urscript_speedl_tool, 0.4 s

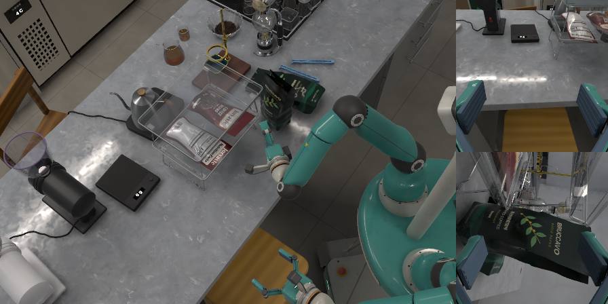R 9 1391 855, -27 16 95, -16 -98 12, 96. L -4 1310 386, -71 26 66, 68 0 73, 96. Camera 1572, -7 87 49, 100 8 0

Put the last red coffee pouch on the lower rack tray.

halt
